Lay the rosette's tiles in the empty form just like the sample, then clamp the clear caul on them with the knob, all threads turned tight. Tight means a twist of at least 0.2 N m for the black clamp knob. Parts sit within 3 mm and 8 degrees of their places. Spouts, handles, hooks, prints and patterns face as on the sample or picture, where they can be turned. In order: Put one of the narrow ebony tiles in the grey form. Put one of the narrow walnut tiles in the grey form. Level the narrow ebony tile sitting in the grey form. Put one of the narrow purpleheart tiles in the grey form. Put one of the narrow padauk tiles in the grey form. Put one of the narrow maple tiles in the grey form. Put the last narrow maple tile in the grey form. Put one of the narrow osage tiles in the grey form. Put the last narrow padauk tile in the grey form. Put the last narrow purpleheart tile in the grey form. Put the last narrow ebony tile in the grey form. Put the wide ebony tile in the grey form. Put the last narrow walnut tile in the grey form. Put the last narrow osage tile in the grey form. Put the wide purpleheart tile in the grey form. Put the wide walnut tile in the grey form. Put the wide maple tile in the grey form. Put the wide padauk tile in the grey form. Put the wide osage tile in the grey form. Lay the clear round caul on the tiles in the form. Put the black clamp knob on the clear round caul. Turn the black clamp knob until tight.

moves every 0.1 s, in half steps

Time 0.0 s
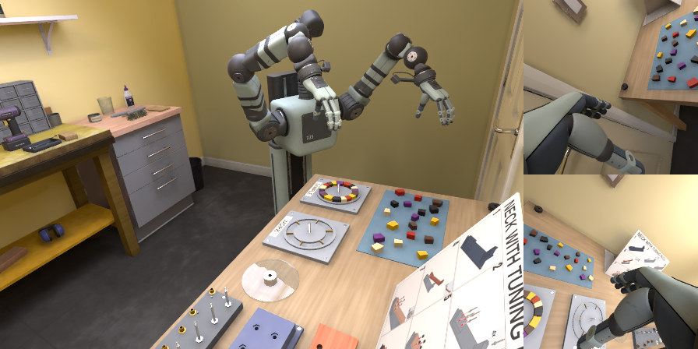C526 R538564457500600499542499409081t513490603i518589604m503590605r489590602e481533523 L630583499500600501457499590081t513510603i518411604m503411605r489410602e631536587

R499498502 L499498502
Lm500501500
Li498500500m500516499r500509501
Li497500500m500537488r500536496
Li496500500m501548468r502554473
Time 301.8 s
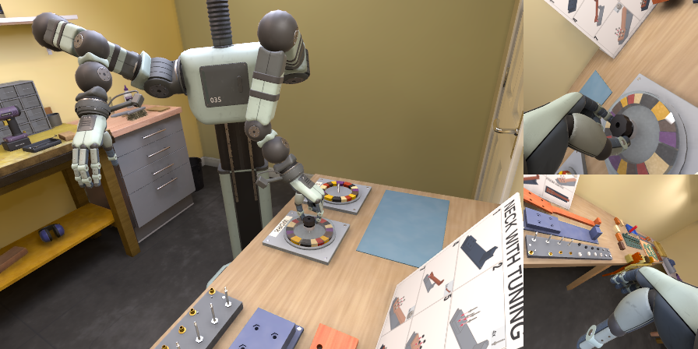C526 R412563402500600499500499400081t513490603i518589604m503590605r489590602e368494475 L523619426500600501416500554013t514480604i512444605m505463556r492466550e510507448

L498498495497524501500i502512497m500500498r500499498
L496498494497524501500
L499500502500492500500
Lt501492498m500499499r500499499
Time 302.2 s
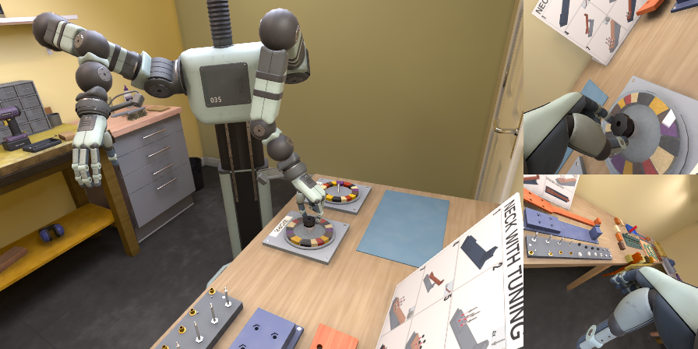C526 R412563402500600499500499400081t513490603i518589604m503590605r489590602e368494475 L523619426500600500421500562011t512478603i513445605m506464554r492465548e510506448

L496498499500490500500t501489497i502513496
Lt502489498i502513496
Lt503489498r500499499
L496500499499502502500t501495499i501507498
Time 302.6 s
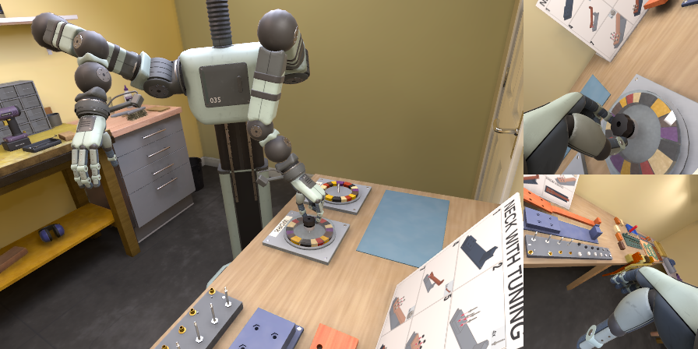C526 R412564402500600500500500400081t513490603i518589604m503590605r489590602e368494475 L523619426501600501419500558011t511477604i513445605m506463553r492464547e510506448

L494500493497506503500t500500499i500499500r500501500
L494500493497508503500t500501500r500501501
L494500493497510501500t500501500
L497500497499500502500t501501500i500501500
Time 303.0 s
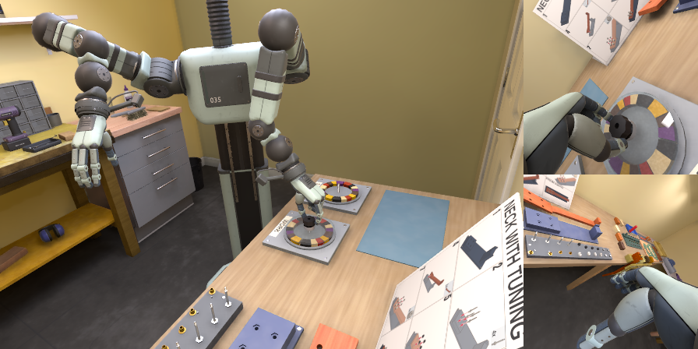C526 R412564402500600499500499400081t513490603i518589604m503590605r489590602e368494475 L523619425500600500423500563015t509480604i512442605m506463553r492465547e510506448

L498498499499482502500i500501500
L499498502500458500500t502504500i500496500m500500501
L499500502502434501500t504507501i501493500m500501504r500501504
L499500502502420501500t504508501i501492500m500500505
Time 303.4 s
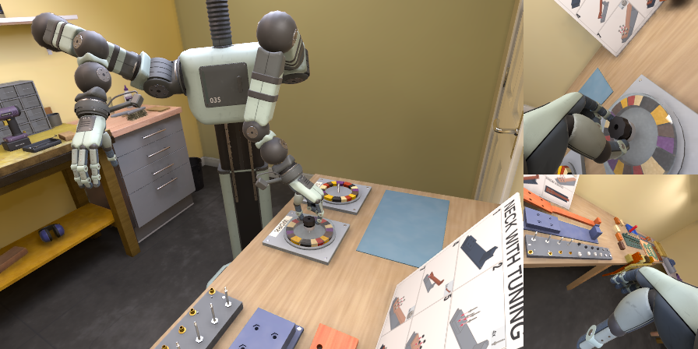C526 R412564402500600499500499400081t513490603i518589604m503590605r489590602e368494475 L522619425499600500408500540020t511484604i512438605m506463554r492465548e510507448

L501498503500414500500t502504501i501496500m500500505r500501505
L503498503500426500500i500499500m500500505r500501504
L501498503500446500500t500499500m500500504r500500504
L501500503500470500500m500500503
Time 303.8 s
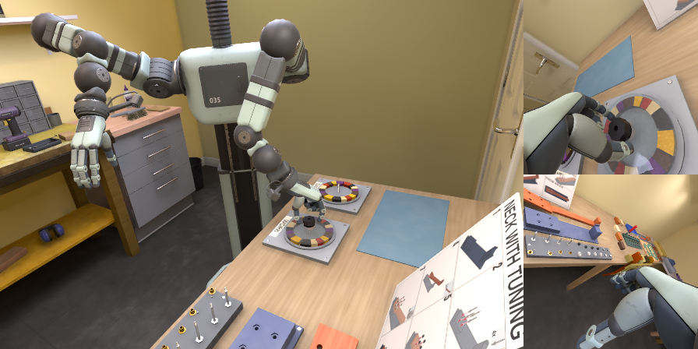C526 R412564402500600500500500400081t513490603i518589604m503590605r489590602e368494475 L522619425500600499401500488026t513488605i513434605m506463560r492466554e511512446

L501500503500488500500
hold
hold
hold
L501498503500504500500t500497500i500503500
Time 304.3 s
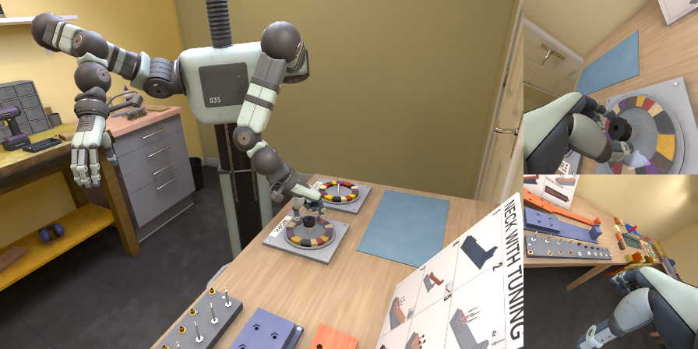C526 R412564402500600499500499400081t513490603i518589604m503590605r489590602e368494475 L522619425500600499401500483026t513487605i513435605m505463562r492466555e511512446

L501498503500508500500t500495500i500505500
L501498503499510502500
L501500503499512502500t500495500i500505500
L502500501500520500500t500496500i500505500
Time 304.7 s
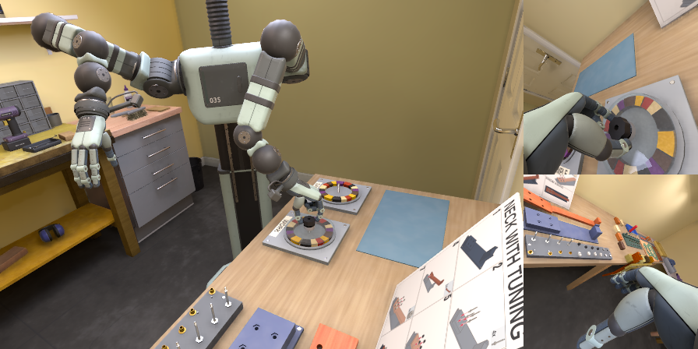C526 R412564402500600500500500400081t513490603i518589604m503590605r489590602e368494475 L522619425499600500401499490019t513483605i513439605m506463562r492466555e511511446

L502500501500528500500t500496500
L503498503500532500500t500494499i501506499
L503498503500534500500t501478493i503521493m500500498r500500498
L503500503500534500500t503466485i506533484m500500497
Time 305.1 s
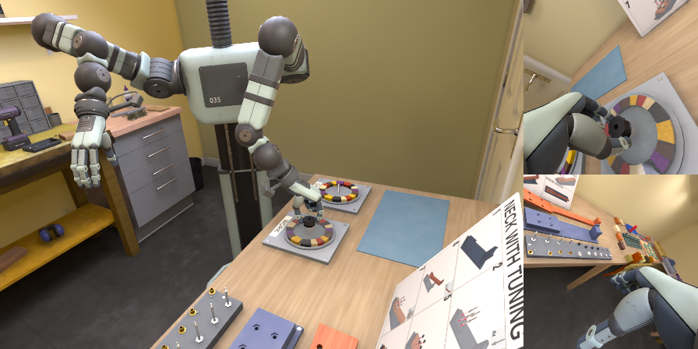C526 R412564402500600500500500400081t513490603i518589604m503590605r489590602e368494475 L522619425499600500401499512015t514480605i513442605m506463562r492466555e510509447

L502498501498534499500t501473490i504527489r500500497
L502498501498534499500t500475492i505525491m500500497
L503498499497532501500t499472489i505529488r500500498
L500498496497520501500t499468486i501532484m500500497r500500498
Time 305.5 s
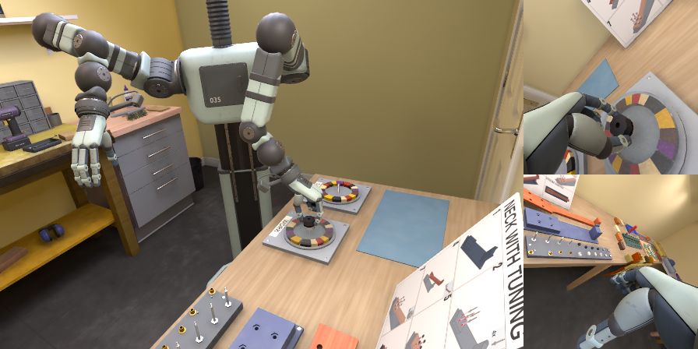C526 R412563402500600499500499400081t513490603i518589604m503590605r489590602e368494475 L522619426500600500407500536014t515479604i524443605m506463558r492466552e509508448

L499500497500508500500t502464483i495535481r500500498
Lt506462481i503538479m500500497r500500498
Lr500500498
Lt506470488i503530487
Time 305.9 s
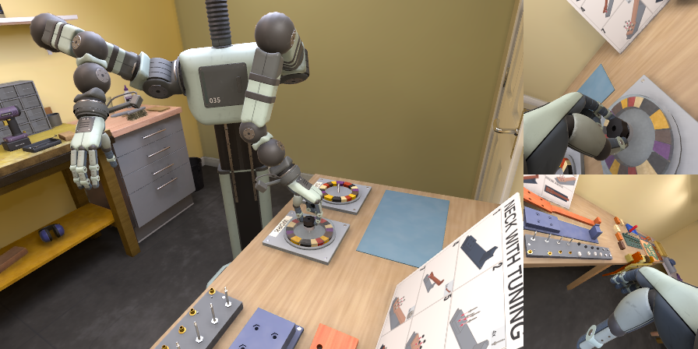C526 R412564402500600500500500400081t513490603i518589604m503590605r489590602e368494475 L522619424500600499408500539014t511479604i514442605m506463555r492466550e509507448

L505498508500504500500t502489497i501511497m500500501r500500501
L504500506502508501500t499500500i500499500
L505500504502510501500t498501500
L505500504500508500500
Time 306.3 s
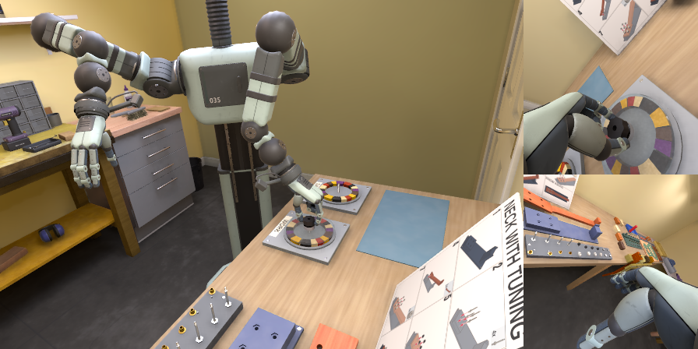C526 R412564402500600499500499400081t513490603i518589604m503590605r489590602e368494475 L522619425499600500410500544017t511481605i515440605m506463556r492466551e509507448

L502500505500494500500t499500500i499500500
L502500505500476500500t500502499i500497500
L501500503500454500500t501507499i500493500m500500502r500500501
L500498500500442500500t501506500i499493500m500501504r500500503
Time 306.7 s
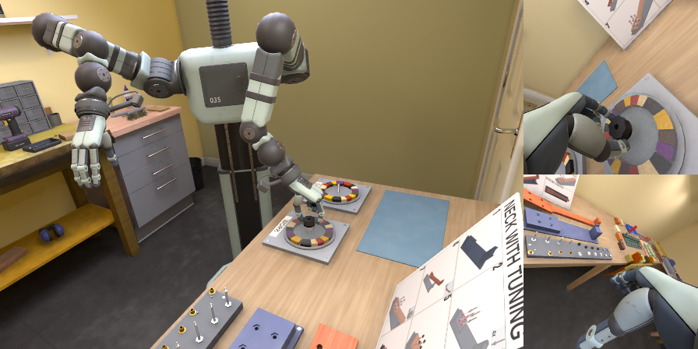C526 R412564402500600499500499400081t513490603i518589604m503590605r489590602e368494475 L522619425500600500404500529021t510484604i514438605m506463556r492466551e509508448

L499498502502448501500t502504500i499496500m500500505r500500504
L501500503502464501500i499500500m500500504
L503500503500482500500m500500503
Lt501499500
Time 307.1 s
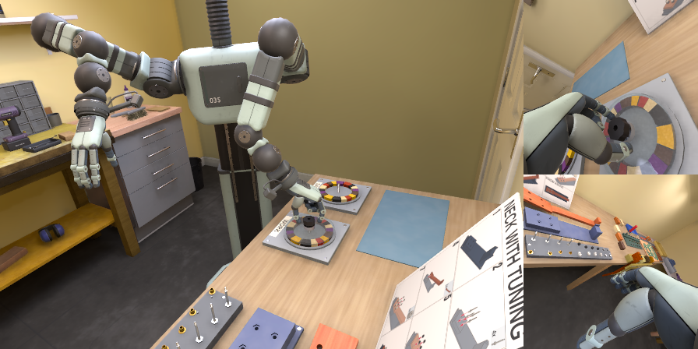C526 R412564402500600500500500400081t513490603i518589604m503590605r489590602e368494475 L522619425500600500400500501026t512487604i513434605m506463561r492466555e510510447

hold
hold
L502498501500504500500t500498501i500502500r500501501
L502498501500508500500t500495501i500505500
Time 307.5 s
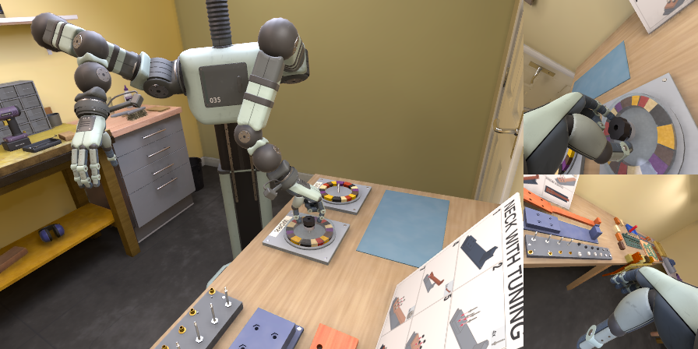C526 R412564402500600499500499400081t513490603i518589604m503590605r489590602e368494475 L522619425500600500400500502025t513486604i513435605m506464562r492466555e510510447

L501498503499510502500t500496500
L501500503499512502500t500495500i500505500
L503500503498520499500t500495500i500505500
L504498501498528499500i500505500
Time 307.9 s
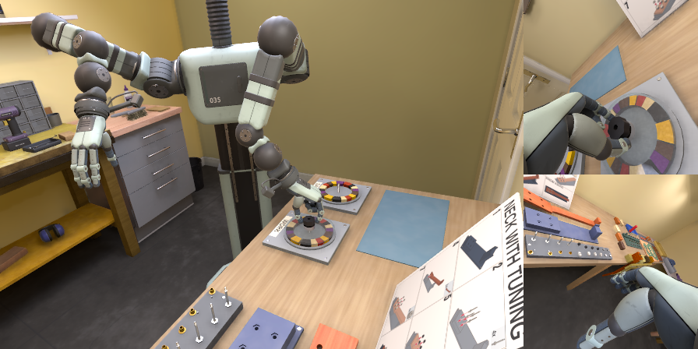C526 R412564402500600500500500400081t513490603i518589604m503590605r489590602e368494475 L522619425499600500401499512017t513482605i513440606m506464562r492467556e510509447

L501498503500532500500t500494499i500506499
L501500503500534500500t501478493i503521493m500500498r500500498
L501500503500534500500t503465484i506534483m500500497
L502498501500534500500t502465484i506535483r500500497
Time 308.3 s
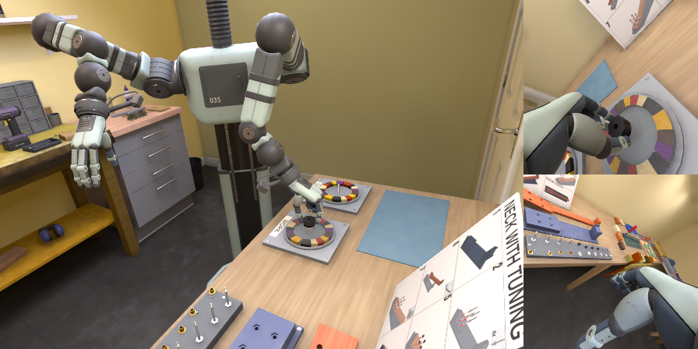C526 R412564402500600500500500400081t513490603i518589604m503590605r489590602e368494475 L522619425500600500407500536014t514479604i513442605m506464560r492467554e509507448

L502498501498536499500t503463482i507537480m500500497
L502498501497534501500t501463482m500500497r500500498
L501498498499520502500r500500498
Lt497464482m500500497r500500498
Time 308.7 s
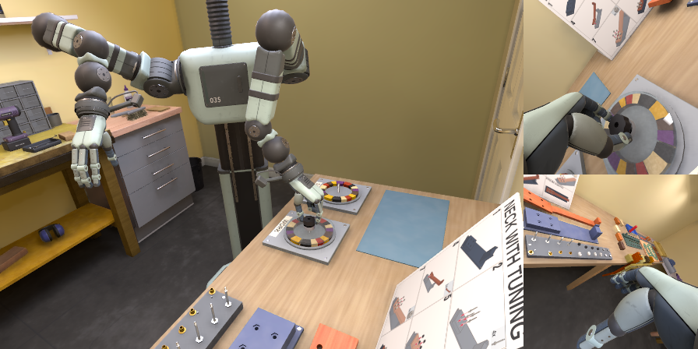C526 R412564402500600499500499400081t513490603i518589604m503590605r489590602e368494475 L522619426500600500416500555012t519478604i512442605m506464557r492467552e509506448

hold
Li507537479m500500497r500500498
L499498497498504499500
L499498497497514501500
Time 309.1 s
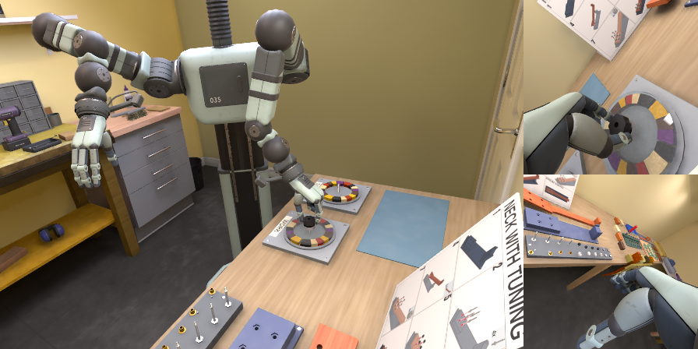C526 R412564402500600499500499400081t513490603i518589604m503590605r489590602e368494475 L522619426500600500418500557012t518478604i512442605m506464554r492467550e509506448

L499498497497526501500t495464482m500499499r500499498
L500498496497532501500
L498498495499532502500
L498498495499522502500
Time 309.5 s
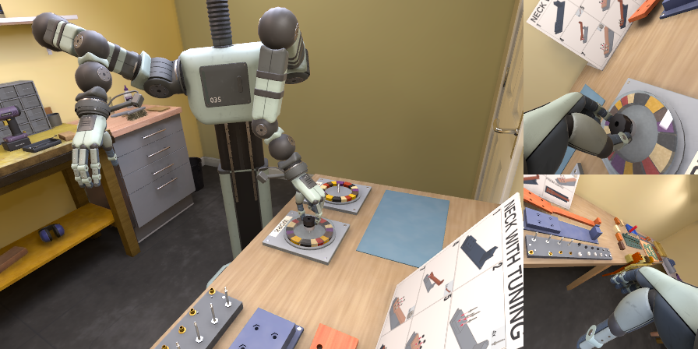C526 R412563402500600499500499400081t513490603i518589604m503590605r489590602e368494475 L523619426500600500430499572012t519478604i512443605m506463553r492466548e510505449

Lt494465482r500499499
hold
L495498496498502499500
hold
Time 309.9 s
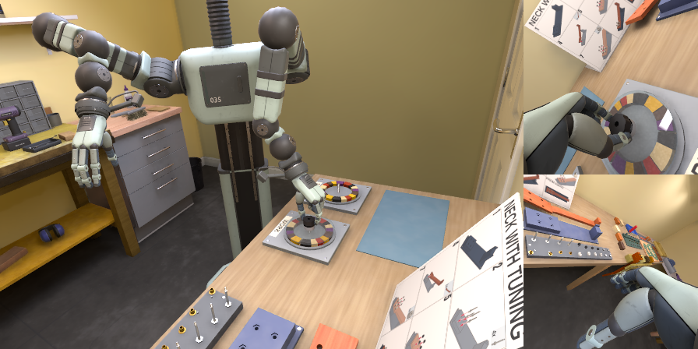C526 R412564402500600499500499400081t513490603i518589604m503590605r489590602e368494475 L523619426500600500431500573012t518477604i512443605m506463553r492465547e510505449

Lt493465482r500499500
L499500502500500500500
hold
Lt493465482i507538478
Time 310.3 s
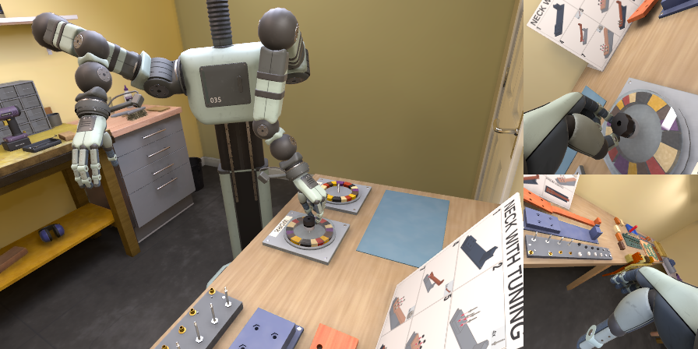C526 R412564402500600500500500400081t513490603i518589604m503590605r489590602e368494475 L525619426502600500431501572000t506457596i514450603m506463553r492464547e510505448

Lt511472485i507535480
L484496509t508491497
hold
Lt507491496i506529482
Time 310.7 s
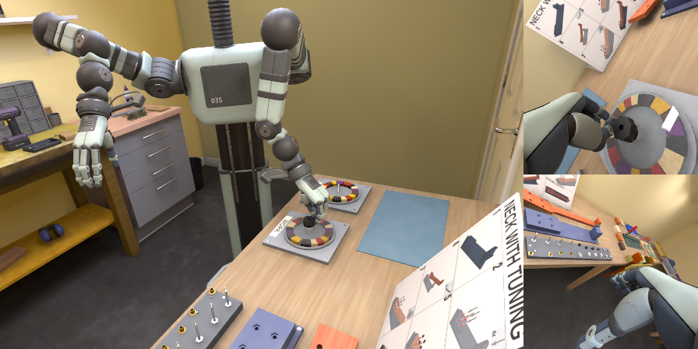C526 R413564402499600500500500400081t513490603i518589604m503590605r489590602e368494475 L525619425501600500431501573000t508451594i514453603m506462553r492464547e511505448

Lt507491494
Lt506493495i507529483
Lt504506502i503515493m500501502r500501502
Lt501529508i500489502m500501503r500501504
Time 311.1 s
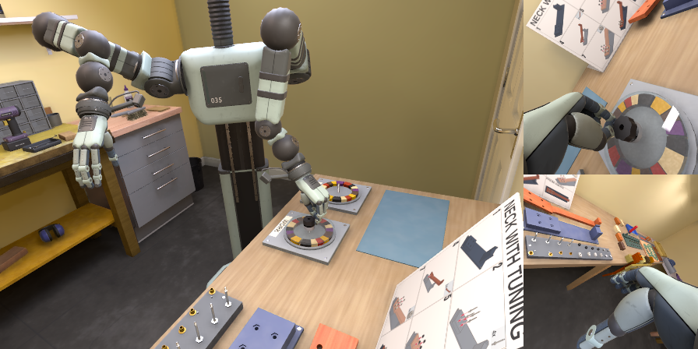C526 R413564402499600500500500400081t513490603i518589604m503590605r489590602e368494475 L526619425502600500431501572000t510452594i519452605m506462554r492464548e511505448

Lt499542509i499475503m500501505r500502508
Lt500544508i493473501m500500505
Lt504547506i495481499m499500505
Lt508526501i498494499m499501504
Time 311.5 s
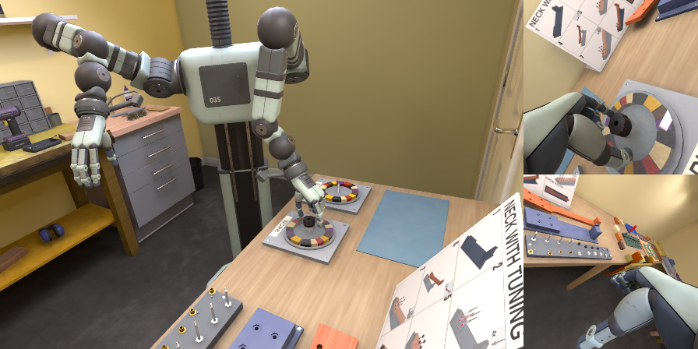C526 R411564402500600499500499400081t513490603i518589604m503590605r489590602e368494475 L522619426500600500432500573041t510498603i513426606m505463560r492466555e510505449

Lt504504500i499500499m500501503
Lt502493501i500502499
hold
Lt500495501
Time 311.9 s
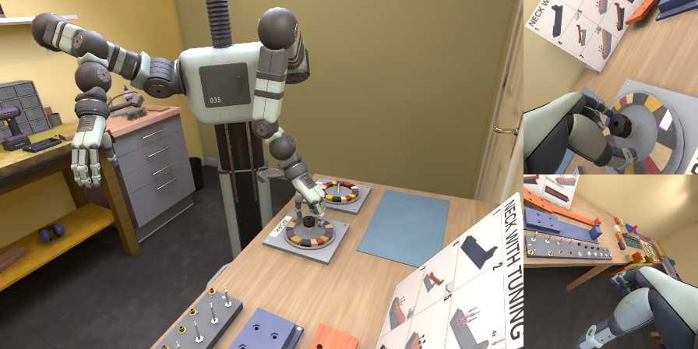C526 R412564402500600500500500400081t513490603i518589604m503590605r489590602e368494475 L523619426500600500431500573037t513495604i513428605m505464563r492466555e510505449

hold
L500496500
L499484497499502502500
L499466497
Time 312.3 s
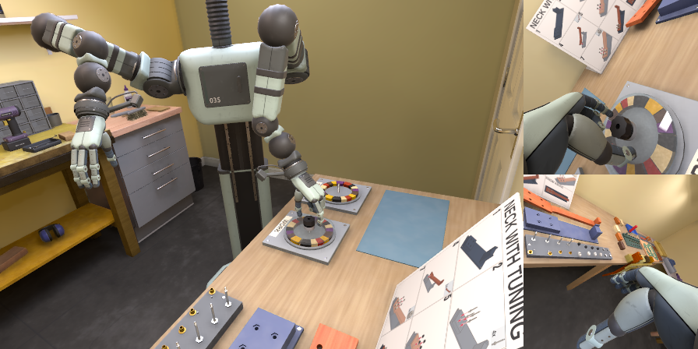C526 R412564402500600500500500400081t513490603i518589604m503590605r489590602e368494475 L522617425500600500432500573035t513494604i513428605m505464563r492466555e511504449

L500444500
L501430503
L502424505
L503430503
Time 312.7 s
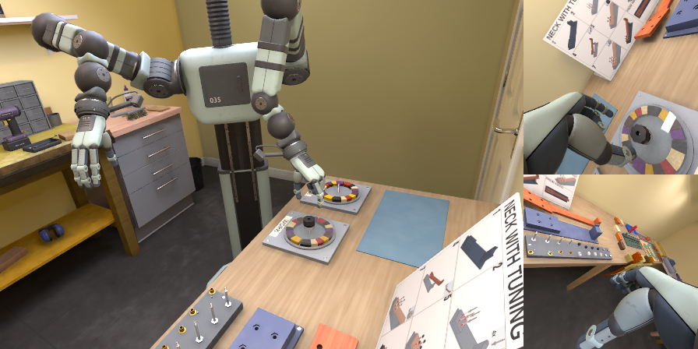C526 R412564402500600499500499400081t513490603i518589604m503590605r489590602e368494475 L522602425500600500432500573035t513494604i513428605m505464563r492466555e513491456

L501448503
L502466501
L502484501
hold
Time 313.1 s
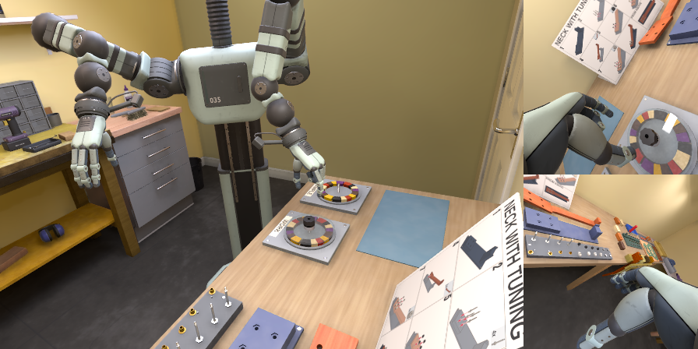C526 R412564402500600500500500400081t513490603i518589604m503590605r489590602e368494475 L522596425499600500432500573035t513494604i513428605m505464563r492466555e515484461

hold
L501500503
hold
hold
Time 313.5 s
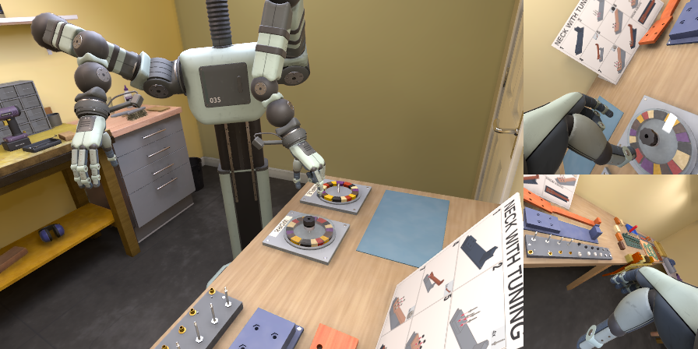C526 R412564402500600500500500400081t513490603i518589604m503590605r489590602e368494475 L522596425499600500432500573035t513494604i513428605m505464563r492466555e515484461

hold
hold
hold
hold
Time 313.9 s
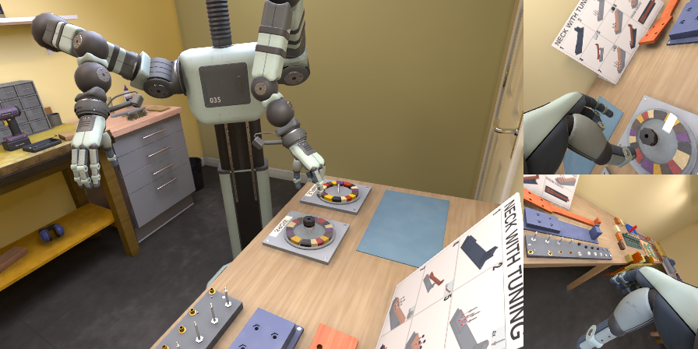C526 R412564402500600500500500400081t513490603i518589604m503590605r489590602e368494475 L522596425500600500432500573035t513494604i513428605m505464563r492466555e515484461

done
